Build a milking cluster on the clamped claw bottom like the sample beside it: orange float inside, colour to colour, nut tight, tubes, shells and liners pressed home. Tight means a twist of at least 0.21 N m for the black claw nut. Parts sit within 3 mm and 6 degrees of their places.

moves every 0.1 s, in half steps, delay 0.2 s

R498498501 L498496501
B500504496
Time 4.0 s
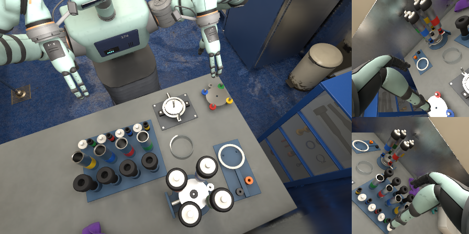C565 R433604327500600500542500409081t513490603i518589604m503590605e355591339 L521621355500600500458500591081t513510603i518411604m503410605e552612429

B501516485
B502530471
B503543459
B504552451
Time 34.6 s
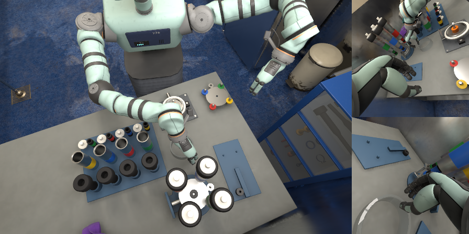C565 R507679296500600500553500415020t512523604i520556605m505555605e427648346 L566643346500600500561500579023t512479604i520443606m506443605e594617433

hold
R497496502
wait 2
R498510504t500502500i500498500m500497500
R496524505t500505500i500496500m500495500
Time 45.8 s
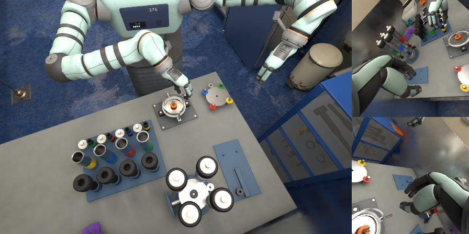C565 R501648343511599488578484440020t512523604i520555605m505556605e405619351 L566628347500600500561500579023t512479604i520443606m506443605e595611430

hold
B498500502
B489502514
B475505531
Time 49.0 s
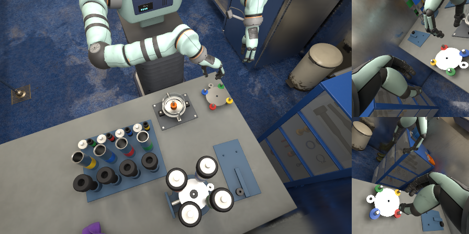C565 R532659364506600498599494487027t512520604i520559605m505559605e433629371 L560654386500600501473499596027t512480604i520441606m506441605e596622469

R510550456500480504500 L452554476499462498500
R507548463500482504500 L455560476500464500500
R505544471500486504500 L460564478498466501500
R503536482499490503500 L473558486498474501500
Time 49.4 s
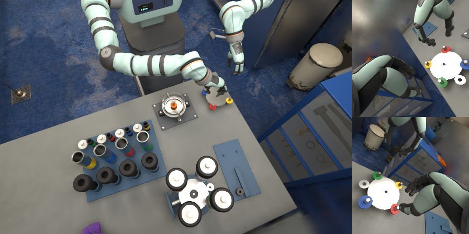C565 R534669355502600500600498500027t512520604i520559605m505559605e441635374 L551665380501600500450500586027t512480604i520441606m506441605e590628453

R500528493 L485546495500484500500
R497514499498498501500 L496524500
hold
hold
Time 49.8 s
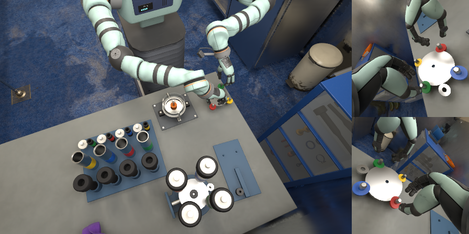C565 R535678351500600501600500507027t512520604i520559605m505559605e445637377 L546678377500600500436500577027t512480604i520441606m506441605e586634447

L497496502
R497500502t500503500i500497500m500497500 L497500502t500497500i500504500m500503500
R498512504499500498500t500505500i500495500m500495500 L497512502t500495500i500506500m500505500
R498524504m500495500 L498524504t500495500i500506500m500505500
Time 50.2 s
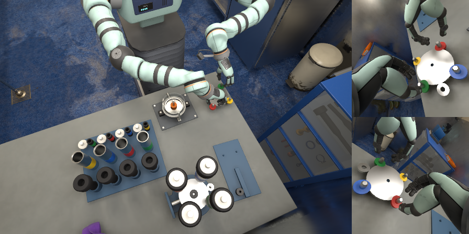C565 R535678351500600500600500507027t512520604i520559605m505559605e445637377 L546678378500600500436500577027t512480604i520441606m506441605e586634448

R498528504t500504500i500495500m500495500 L498526504t500495500i500506500m500505500
R498522504t500504500i500495500m500495500 L498524504t500496500i500506500m500505500
R497512502i500495500m500495500 L498512501t500496500i500506500m500505500
Rt500504500i500495500m500494500 Lt500496500i500507500m500505500
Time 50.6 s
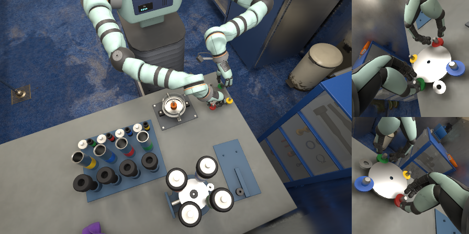C565 R535684351500600500600500507016t513525604i520553605m505553605e445641378 L546683378500600500436500577015t513475604i520448606m506447605e585638448

Rt500502500i500495500m500495500 L497498502t500496500i500507500m500505500
Rt500499500i500494500m500495500 Lt501500500i500506499m500505500
R497498502i500499500m500494500 Lt500497499i499504498m500502499
Rt501506499i500497499m500498499 Lt501491497i498505498m499504498
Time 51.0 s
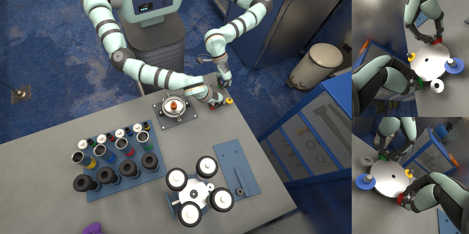C565 R535685351500600500600500507008t513527605i520548606m505547606e445641378 L546685378500600500436500577006t513472605i521454606m506452606e585638448

Rt501512497i499495497m499497497 Lt501484495i498506498m499505497
Rt501516495i498493497m499495496 Lt502484494i498507497m499506496
Li498508497m500507497
Ri498491496 Lt502485495m500508497
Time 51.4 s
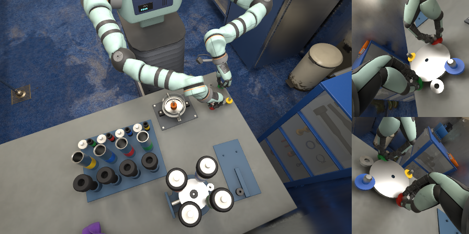C565 R535685351500600500600500507003t513529604i520547605m505543604e445641378 L546685378500600500436500577003t513470604i520456606m505453605e585638448

hold
Lm499508496
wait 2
R499492503m500498500 L498492501
R498486504500502500500 L500486500
R493486504499510498500 L503486498498508501500
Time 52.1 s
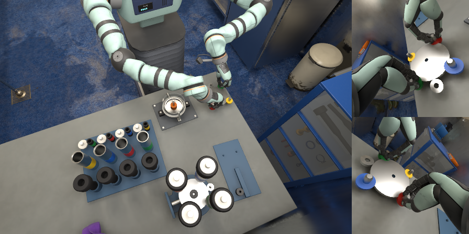C565 R535685351500600500600500507002t512530604i520547605m505542604e445641378 L546685378500600500436500577002t513470604i521457605m504453605e585638448

R488492507499518498500 L505490497498518501500
R484494512500528500500 L510494496499528498500
R482494513500534500500 L510496494499534498500
R482496513500536500500 L513494490500536500500
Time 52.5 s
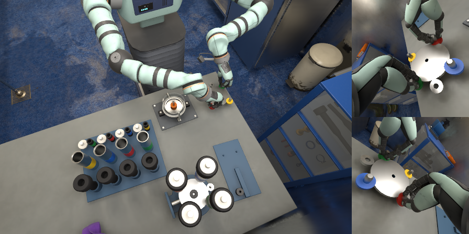C565 R533683352500600499600500493002t512530604i520547605m505543604e440641375 L548683377500600500447500585002t512470604i520458605m504453605e587638452

R483496515502536499500 L513496490500536500500
R486496516502536499500 L511496488500536500500
R486496516500538500500 L509496488500538500500
R487494517500538500500 L509494488498538501500
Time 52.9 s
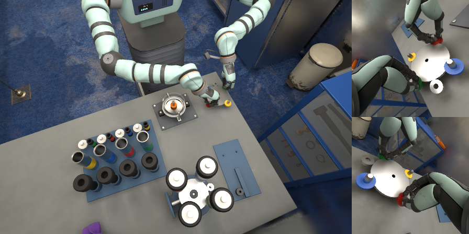C565 R531683354501600499595499469002t512530604i520547605m505542604e435640373 L551684375500600500468500595002t512470604i520458605m504453605e590637457

R487494517501536502500 L508494486498536501500
R488496519501536502500 L508496486499536498500
R491496520500538500500 L505496485499538498500
R491494520500538500500 L504494483500538500500
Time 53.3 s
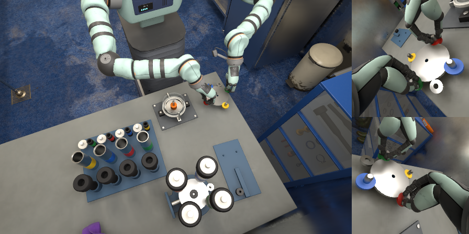C565 R528684358500600500581500441002t512530604i520547605m505542604e434640373 L554683371500600500500500600002t512470604i520458605m504453605e591637459

R491494520500536500500 L502494485500536500500
R494496520500536500500e522492505 L502496485499536498500
R497496521500538500500 L501496483499538498500
R497496521501538502500t501513495i498490496 L498494482500538500500
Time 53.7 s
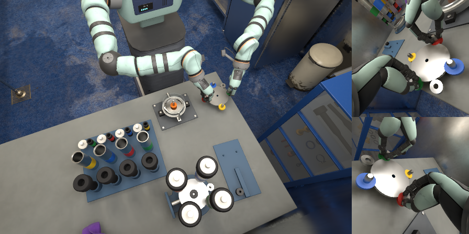C565 R527683361500600499564499423002t512530604i520547605m505542604e437639373 L555683368500600500524500597002t512470604i520458605m504453605e590637458

R497494521501536502500 L497494483500538500500
R498494520500536500500 L495496484499538498500
R501494521500538500500 L495496484499536498500
R501494521500538500500 L493494485500536500500
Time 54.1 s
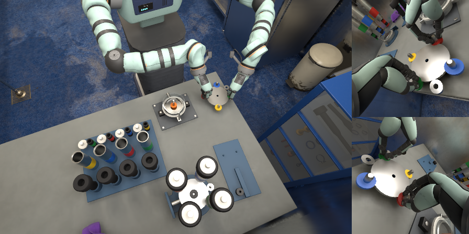C565 R526683366500600500536499407002t512530604i521547605m505543604e443638376 L555683363500600500554500584002t512470604i520458605m504453605e588639452

R503494520500534500500 L492494484500534500500
R502496515500528500500 L493494488499528498500
R500498512501520502500 L493496493499520498500
R500502507501512502500 L493500497500510500500
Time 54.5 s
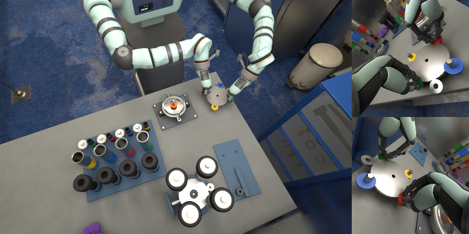C565 R527683370501600499512499401002t512530604i521547605m505543604e450638379 L554683359500600500574500568002t512470604i520458605m504453605e583640446

R498506504500504500500 L497506502
L497504502
L497498502499500498500
R498498501
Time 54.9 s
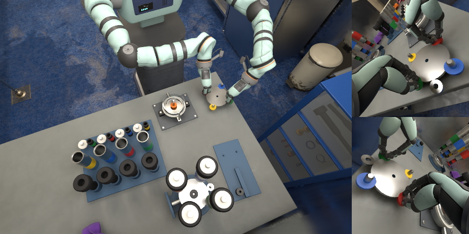C565 R527685370500600500506500400002t512530604i521547605m505543604e452638380 L554685359499600500577500564002t512470604i520458605m504453605e582641444

hold
Rt501510497i497492497m500499499 Lt501489496i498504498m500507496
Rt500503499i499497499m500499500 Lt500496499i499501500m500502499
Rt500499500i500501500m500501500 L498496501t500501500i500499500m500499500
Rt500499500i501501500m500502500 Lt500501500i500499500m500499500
Rt500499500i500502500m500503500 Lt501502500i500498500m500498500
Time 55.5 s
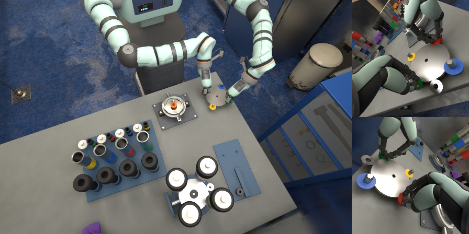C565 R527685370500600500506500400004t512529604i521548605m505543604e452638380 L554685359500600500577500564004t512471605i520457606m504452606e582641444

Rt500498500i500503500 Lt501502500i500498500m500498500
R498494501t500494500i500507500m500509501 L498492501t501505500i501492500m500494500
R498478501500498500500t500488500i500512500m500517501 L498478501500498500500t500510500i501483500m500490500
R497462502500496500500t500492500i499510500 L497462502500496500500t500507500i500483499m501492500
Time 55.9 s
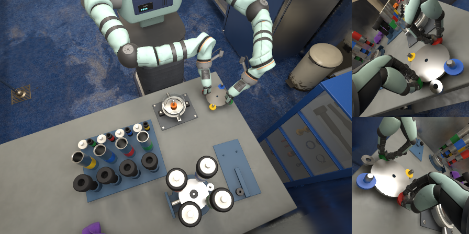C565 R528685370500600500507500400010t512526604i521551605m505547604e452638380 L554684359500600500577500564010t512474605i520454605m504449606e582641444

R496466500500490500500t500497500i499505500m501507500 L496466505500490500500i499491500
R497478499500484500500 L496478505500484500500i499499500
R499486498500482500500i500499500 L496486505500484500500
R500490496500482500500 L497488507500484500500
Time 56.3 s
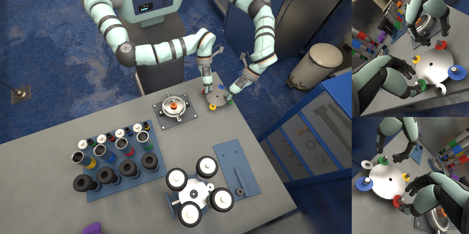C565 R528679370500600500514500401028t512519604i520560605m505560605e450635379 L554679359500600500572500570028t512480605i520439605m505441606e584638446

R500490496499484498500 L495490508500482500500
R500488496499482498500 L495490508500482500500
R499490494500480500500 L494490509500480500500
R499490494500480500500 L494490509500478500500
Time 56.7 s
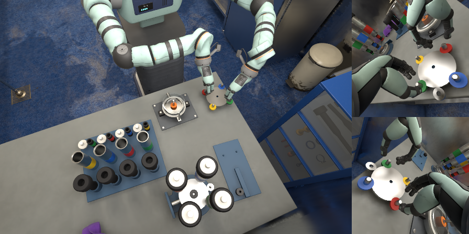C565 R528677369500600499527499404027t512520604i520559605m506560605e448635377 L554677360500600500562500579027t512481605i520441605m505441606e586636448

R502490492500478500500 L495490510500478500500
R502490492500476500500 L494490513500476500500
R501492490500474500500 L494490513500474500500
R503492489502472499500 L492492514500472500500
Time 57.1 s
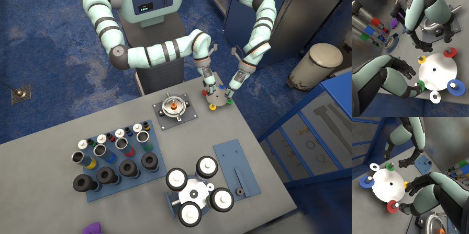C565 R529675367500600499546500411027t512520604i520559605m506560605e444636376 L553675363500600500545500589027t512481605i520441605m505441606e588634452

R502492487501470497500 L491492515500470500500
R500492486499466498500 L491492515500468500500
R503492486500464500500 L492492517500466500500
R503494486500466500500 L492494517502464499500
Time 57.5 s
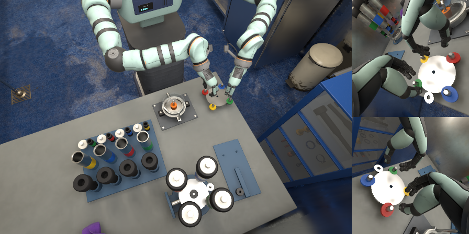C565 R530675364500600500563500423027t512520604i520559605m506560605e440637374 L551674365500600500526501597027t512481605i520441605m505441606e590631454

R503494486499466498500 L492494517502464499500
R503494486499464498500 L492496517500464500500
R503496486500464500500 L492494517500464500500
R502496485500464500500 L492494517500466500500
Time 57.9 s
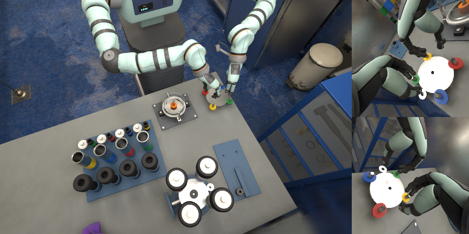C565 R531674360500600499582499443027t512520604i520559605m506560605e438637373 L550674369500600500498500600027t512481605i520441605m505441606e590630455

R504496483500464500500 L490496518500466500500
R505498485500466500500 L490498518500464500500
R503498486499466498500 L492498517500464500500
R503498486499466498500 L492498517500466500500
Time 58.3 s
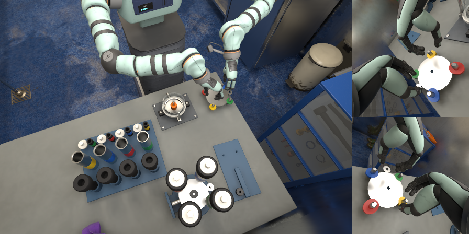C565 R533674357500600500594500466027t512520604i520559605m506560605e438638374 L549674372500600500472500596027t512481605i520441605m505441606e590629453

R503498486500470500500 L491498515500470500500
R503500489500474500500 L491500515500474500500
R500500493500478500500 L494500513500480500500
R500500493500482500500 L495500510502482499500
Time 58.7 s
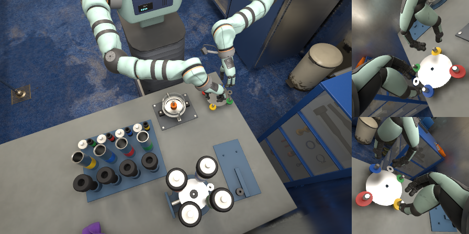C565 R534674354500600500599500489027t512520604i520559605m506560605e441638375 L547674376500600499450501587027t512481605i520441605m505441606e588628450

R501498494499484498500 L494500509502484499500
R500502496499486498500 L494500509500486500500
R498510497500488500500 L495508508500488500500
R499514498500490500500 L496516505500490500500
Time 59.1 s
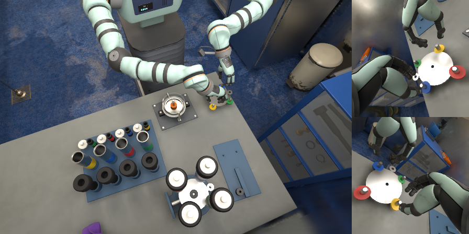C565 R535675352501600500600499502027t512520604i520559605m506560605e444639376 L546675378500600500440500580027t512481605i520441605m505441606e587627448

R497510499 L498510504500494500500
hold
hold
hold
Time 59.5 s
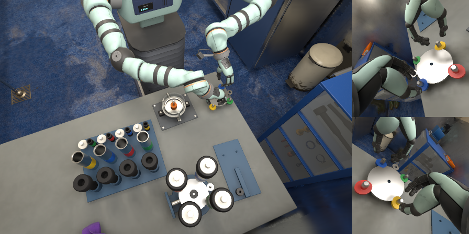C565 R535678351501600500600499507027t512520604i520559605m506560605e445640377 L546678378500600500436500577027t512481605i520441605m505441606e587628447

L498498501
R497500502t500502500i500498500m500498500 L498500501t500496500i500503500m500503500
R498512501498502501500t500504500i500496500m500496500 L499512498t500494500i500505500m500506500
R498524501m500496500 L502526496500502500500i500505500
R497528502500502500500t500503500i500496500m500496500 L502530499500504500500t500495500i500505500m500506500
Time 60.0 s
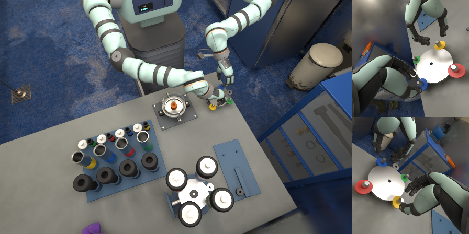C565 R535679351500600500600500506024t512521604i520557605m506558605e445640377 L546679378500600500436500577022t512478605i520443605m505443606e586629447

R498522504500502500500t500503500i500496500m500496500 L500524500t500496500i500505500m500506500
R497510502t500503500i500496500m500496500 L498512501500502500500t500496500i500505500m500506500
R497502502t500503500i500496500m500496500 Lt500495500i500505500m500506500
Rt500503500i500496500m500496500 Lt501500500i500506500m500506500
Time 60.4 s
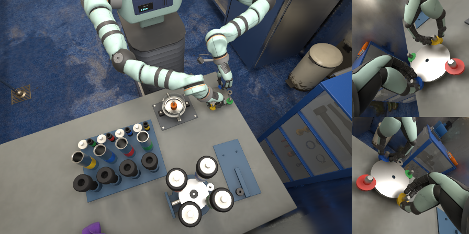C565 R535685351500600500600500505015t512525604i520552605m506553605e445643378 L547685377500600500438500578010t512473605i520449605m505451606e586633448

Rt500503500i500496500m500495500 Lt500501500i500506500m500501500
Rt500503500i500495500m500495500 Li500506499m500500499
Rt500504500i499495500m500495500 Lt500491498i499502499m500503498
Rt500499500i499495500m500501500 Lt501485496i499503498m500506498
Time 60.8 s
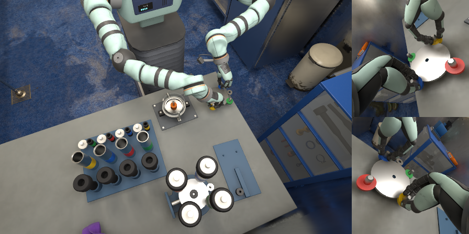C565 R535685351500600500600500505008t513528604i521548605m506548605e445643378 L547685377500600500438500578007t513474605i521455606m505453606e586633448

Rt500501500i499497500m500499500 Lt502482494i498505497m499509496
Rt501507498i499497498m499496498 Li498506497
Rt501513496i499495497m499493497 Lm499509496
Rt501516494i499494497m499492496
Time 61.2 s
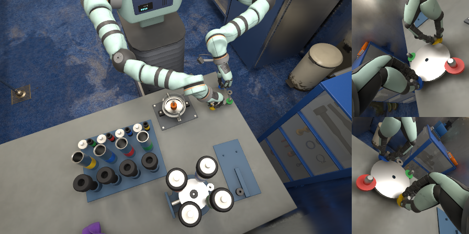C565 R535685351500600500600500505006t513528605i520546606m506547606e445643378 L547685377500600500438500578004t513470604i520455605m505453605e586633448

Li499507497
Rt501514495i498493497
hold
R497494502500502500500 L498496501
R494482501500504500500 L500482500500504500500
R492466503500508500500 L499466498500508500500
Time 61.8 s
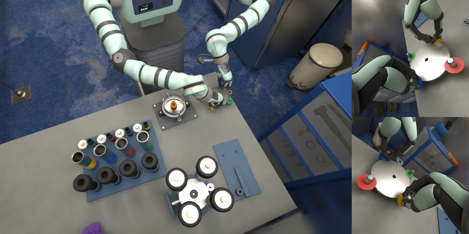C565 R535685351500600500600500504003t513530604i520546605m505546605e445643378 L547685377500600500438500578003t513470604i521455605m505454606e586633448

R479454504500518500500 L494456494499518498500
R464452506500528500500e454478475 L488454489499528498500
R454458505500532500500 L482456486500532500500
R450462503500534500500 L477460481500534500500
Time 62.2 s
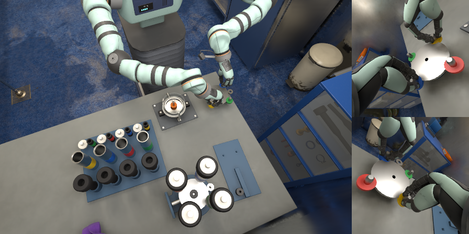C565 R530676351499600499599500487003t513530604i520546605m505546605e438640374 L546676375500600500452500588003t513470604i521455605m505454606e588629449

R448466504500536500500 L475466478500536500500
R448472504502536499500 L474470476500536500500
R449474506502536499500 L472474477500536500500
R449476506500536500500 L469476477498536501500
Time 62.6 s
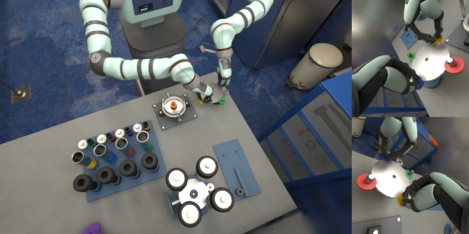C565 R520670352500600499593500464003t513530604i520546605m505546605e425636370 L542671371500600501474500597003t513470604i521455605m505454606e587627448

R449478506501536502500 L469478477498536501500
R452478506501536502500 L468478475498536501500
R453480508500534500500 L465480474498534501500
R453482508500534500500t500513496 L465482474500534500500
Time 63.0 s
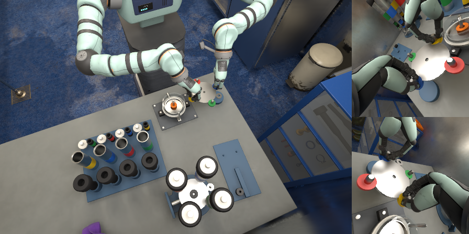C565 R509666352500600500580500440003t513530604i520546605m505546605e416631368 L535666365500600500502500600003t513470604i521455605m505454606e585628444

R455484507501536502500 L463482474499536498500
R455484507501536502500 L463484474497536499500
R456484509500536500500 L461486475498536501500
R458486507500536500500 L460486473500534500500
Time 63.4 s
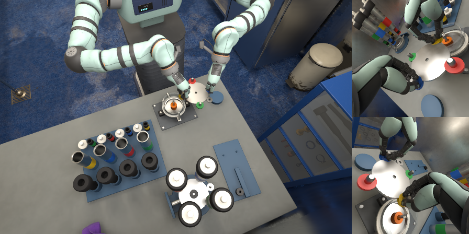C565 R499663353500600500561500421003t512530604i520545605m505546605e410627368 L527664358500600500529500596003t513470604i521455605m505454606e580629438

R457488506501536502500 L457486472500534500500
R455488507501536502500 L454488472500536500500
R456488509501536502500 L452490471498536501500
R457492506500536500500 L450492472497534499500
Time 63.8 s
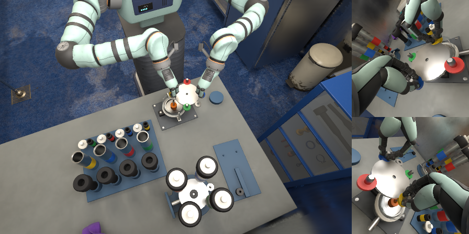C565 R489662355500600500537500407003t512530604i520545605m505547605e406621368 L518662352500600500553500585003t513470604i521455605m505454606e572630430

R461498505500532500500 L452498476499532498500
R465502505501528502500 L456502478500528500500
R477512505501522502500 L470510486498520501500
R488516503500514500500 L484518493498514501500
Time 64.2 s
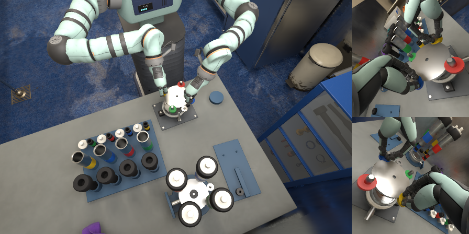C565 R481662355500600500513500401003t512530604i520545605m505547605e403616368 L508662345500600500573500569003t513470604i521455605m505454606e561631422

R496510505500506500500 L494512499
hold
hold
hold
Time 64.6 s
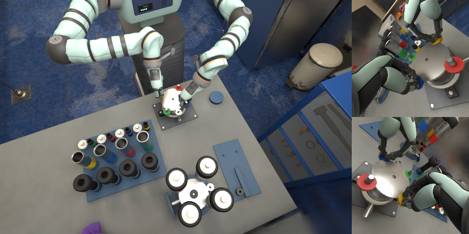C565 R479665355500600500507500400003t512530604i520545605m505547605e403617368 L505665344500600500577500564003t513470604i521455605m505454606e559633421

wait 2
R502496503
L500494504
R500494504 L500494504
R500494504
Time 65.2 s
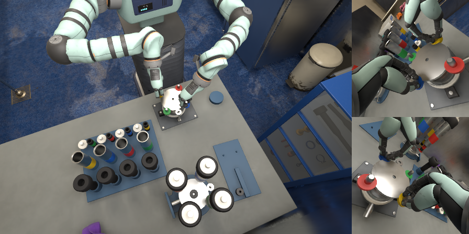C565 R479665355500600500507500400003t512530604i520545605m505547605e403617368 L506665344500600500577500564003t513470604i521455605m505454606e559633421

Rt499513495i498494498m500492496 Li497506498m499510495
hold
R500500504 L500500504
R500504504498500501500 L500504504
R500506504 L502506503
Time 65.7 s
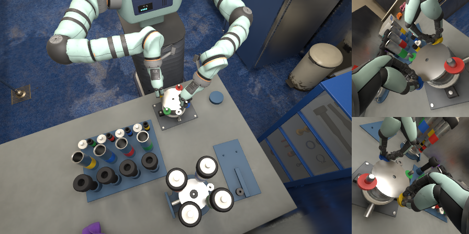C565 R479665356500600500507500400004t512530604i520546605m505547605e403617368 L506665344500600500577500564003t512470604i520454605m504454606e559633421

R500506504 L502506503498500501500
R500508504498500501500 L500506504
R500508504 L500506504
R500506504 L500508504498498501500
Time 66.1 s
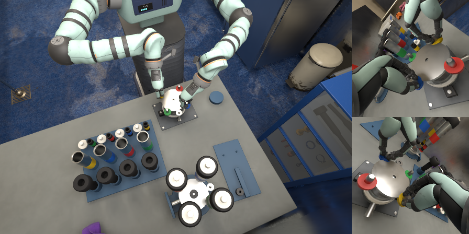C565 R479668356499600499507499400004t512530604i520546605m505547605e404618368 L506668344499600499577501564003t512470604i519454605m504454606e559635422

R499506503498498501500 L500508504
R499504503 L499504503
R499500503
hold
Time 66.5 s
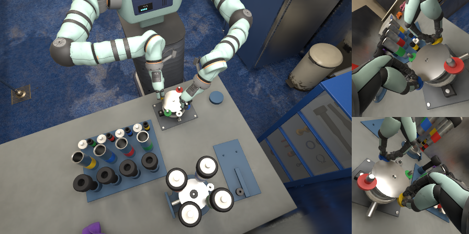C565 R480670356499600498508498400004t512530604i520546605m505547605e404620368 L506670344499600498576502565003t512470604i519454605m504454606e560637422

hold
Rt499511496i499494498m500493497 Lt501487496i499506498m500508496
Rt499505499i500497499m500497499 Lt500495498i500503499m500503498
Rt500499500i500501500m500501500 Lt500501500i500499500m500499500
R499492503t500499500 L500492504
R499474503t500499500i499502500m500502500 L500474504t500501500i500498500m500498500
R500456504t500498500i499502500m500502500 L499454506t500502500i499498500m500498500
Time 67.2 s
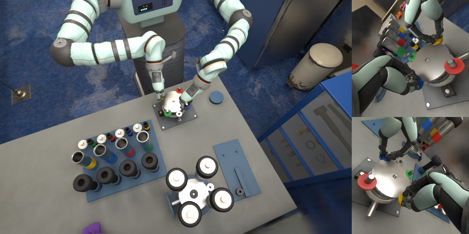C565 R479669356499600498508498400008t512528605i520548606m505548606e404620368 L506669345499600498576502565007t512472605i520453606m504452606e560637422

R500452504t500496500i500505500m500505500 L494454520t500504500i500495500m500495500
R499458503t500490500i500511500m500510500 L489466535t501509500i500489500m500489500
R499474503t500488500i500514500m500513500 L484478543t501513500i500486500m501486500
Ri500511500 L484486543t501509500i500489500
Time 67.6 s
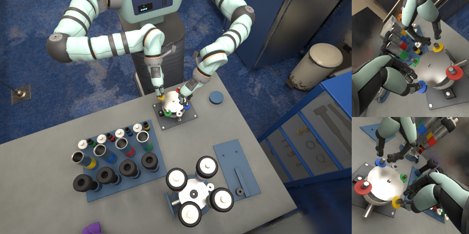C565 R479661356499600498508498400017t512524605i520553606m505554606e404614368 L504662348499600498576502565016t512476605i520448605m504447606e562632423

L491492527500502500500
Rt501498500 L496496509
L498498504500500500500
hold
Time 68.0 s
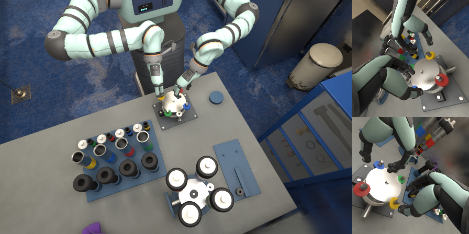C565 R479660356499600498508498400036t512515605i520564606m505563606e404613368 L502660354499600498577502564035t513485605i520437605m505436606e565632425

hold
B500500499
B503498492
B510493479
B516488465
